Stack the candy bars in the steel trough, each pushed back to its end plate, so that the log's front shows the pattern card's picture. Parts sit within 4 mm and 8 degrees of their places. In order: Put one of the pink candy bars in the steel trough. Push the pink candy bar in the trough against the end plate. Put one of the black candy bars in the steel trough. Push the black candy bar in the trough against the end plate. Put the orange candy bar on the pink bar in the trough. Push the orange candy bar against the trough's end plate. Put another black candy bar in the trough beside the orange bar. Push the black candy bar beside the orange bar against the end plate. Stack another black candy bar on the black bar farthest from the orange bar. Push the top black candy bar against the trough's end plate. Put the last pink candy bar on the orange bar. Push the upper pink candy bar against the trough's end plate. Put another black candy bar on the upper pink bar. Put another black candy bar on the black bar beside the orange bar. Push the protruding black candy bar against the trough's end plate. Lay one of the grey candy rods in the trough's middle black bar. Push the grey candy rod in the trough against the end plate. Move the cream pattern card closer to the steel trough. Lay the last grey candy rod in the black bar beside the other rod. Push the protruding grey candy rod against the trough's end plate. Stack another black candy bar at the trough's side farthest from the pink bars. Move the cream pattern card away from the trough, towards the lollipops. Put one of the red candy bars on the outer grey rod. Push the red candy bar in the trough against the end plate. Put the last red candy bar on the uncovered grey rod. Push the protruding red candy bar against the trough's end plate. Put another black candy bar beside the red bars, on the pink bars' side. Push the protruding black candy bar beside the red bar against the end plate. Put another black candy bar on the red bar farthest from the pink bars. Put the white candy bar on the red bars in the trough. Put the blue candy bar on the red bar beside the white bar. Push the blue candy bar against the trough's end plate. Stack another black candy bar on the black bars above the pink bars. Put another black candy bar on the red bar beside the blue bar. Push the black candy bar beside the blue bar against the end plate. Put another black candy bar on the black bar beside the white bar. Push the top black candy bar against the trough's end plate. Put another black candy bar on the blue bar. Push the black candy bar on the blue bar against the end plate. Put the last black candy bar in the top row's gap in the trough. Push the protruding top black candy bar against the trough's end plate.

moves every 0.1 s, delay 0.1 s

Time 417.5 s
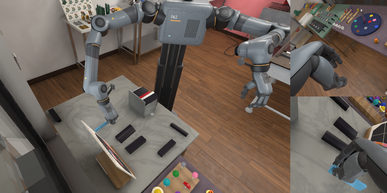C543 R461694405482597519567526431003t516534623i524553625m506554624r486542556e444587478 L622622382490599510457487589035t516479624i526427624m506428625r487459567e679579468

R498501499 L498501497 B526499454
B533498442
R496504497 B535498439
R497502499500501500500 B532498447
R500499502 B526499459
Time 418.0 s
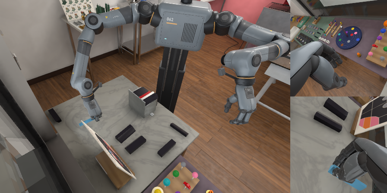C543 R437695410486596522553526419003t516534623i524553625m506554624r486542556e435587485 L590623357492599512475487596035t516479624i526427624m506428625r487459567e665579435

B515500478
R505496503 B501500491
R505496501 L506498504 B486500485
B471501467
R499498506 L500497506 B459502448
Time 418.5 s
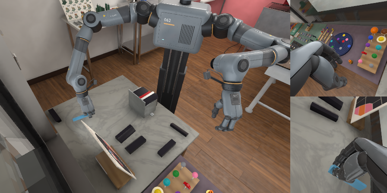C543 R429694419488596524545527415003t516534623i524553625m506554624r486542556e432587492 L577623353493599513483486598035t516479624i526427624m506428625r487459567e656579421

Rt506529488i499482492m500488494 B452503439
L496495508 B452503440
B458502448
B468501462
L504505491 B482501481
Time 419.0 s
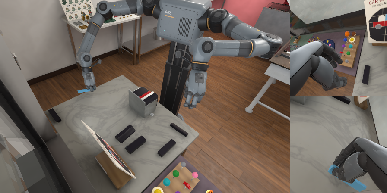C543 R421694475493597524526525407003t516534623i524554625m506554624r486542556e440587542 L552621380496599512505488599035t516479624i526427624m506428625r487459567e643579425

R501501492 L502505491
L499504493
hold
hold
R501498503
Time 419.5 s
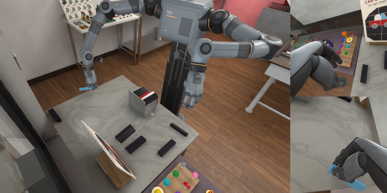C543 R422695477493596526524526407003t516534623i524554625m506554625r486542556e443587550 L551623379496599514506487599035t516479624i526427624m506428625r487459567e643579427

hold
hold
hold
hold
hold
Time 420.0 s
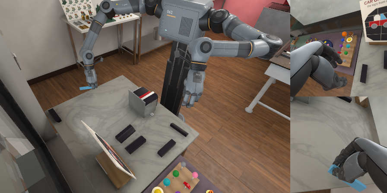C543 R422694478493597525524526407003t516534623i524554625m506554625r486542556e443587550 L551622380496599513506487599035t516479624i526427624m506428625r487459567e643579426

R509497493500499500500
R518493483500498500500
R526490476500497500500i498481491m500489494
R532488472500496500500
R536486469500496500500
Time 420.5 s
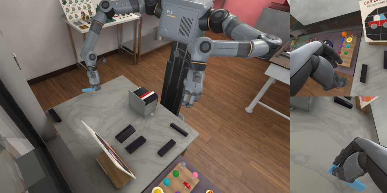C543 R430691470493597525527526407003t516534623i524554625m506554625r486542556e443585546 L551622380496599513506487599035t516479624i526427624m506428625r487459567e642579426

R539484470500497500500
R542482472500497500500
R543480472500497500500
R544479473500497500500
R545479475500498500500
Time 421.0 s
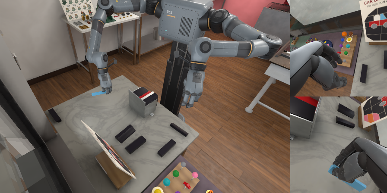C543 R453682454491597524533526409003t516534623i524554625m506554625r486542556e443579535 L551622380496599513506487599035t516479624i526427624m506428625r487459567e642579426

R545480477501498500500
R545479478501498500500
R545478480500498500500
R546478482500498500500
R545479484500498500500
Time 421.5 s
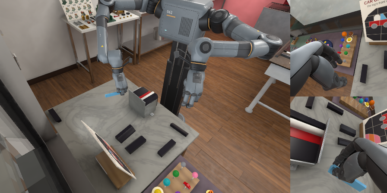C543 R478670441490597524537526411003t516534623i524554625m506554625r486542556e447570521 L551622380496599513506487599035t516479624i526427624m506428625r487459567e642579426

R543480486e519472470
R542481487500499500500e531455462
R540481489500498500500e538452464
R542481490e542456469
R544480492e543462474
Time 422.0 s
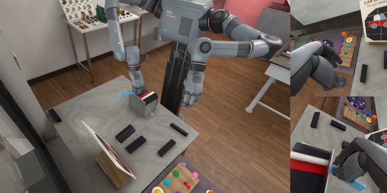C543 R501660434489596524539526412003t516534623i524554625m506554625r486542556e461552503 L551622380496599513506487599035t516479624i526427624m506428625r487459567e642579426

R544480495499499500500e542467480
R543483498e540473485
R544484502500498500500e540476489
R546485506500498500500e541476493
R545491517500497500500e541477496
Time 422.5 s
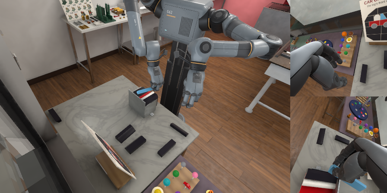C543 R526650433489597524542526413003t516534623i524554625m506554625r486542556e484534492 L551622380496599513506487599035t516479624i526427624m506428625r487459567e642579426

R540499528500496500500t505528488i498480490e536480500
R524511538500495500500e524488501
R505523543500494499500e509498499
R490531541500492499500
R479535535500491500500
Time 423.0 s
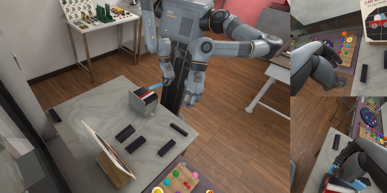C543 R540655451486596522549526417003t516534623i524553625m506554625r486542556e500526492 L552622380496599513506487599035t516479624i526427624m506428625r487459567e642579426

R475536526500491500500
R475535518500490500500
R478530509500490500500
R482523503500491500500
R489513501500494500500
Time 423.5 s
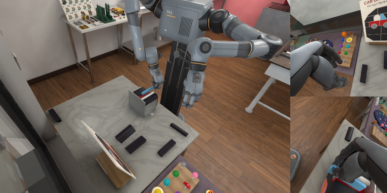C543 R527673461483597519564526427003t516534623i524553625m506554625r486542556e485540488 L551622380496599513506487599035t516479624i526427624m506428625r487459567e642579426

hold
hold
hold
hold
hold
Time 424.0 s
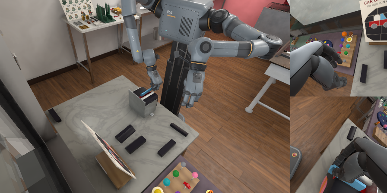C543 R525675461482597519566526430003t516534623i524553625m506554625r486542556e481545489 L551622380496599513506487599035t516479624i526427624m506428625r487459567e642579426

R502501499498501499500
R504503497495502498500
R505505497495502498500e496508499
R505506497497502499500e498509498
R503506497e501507497
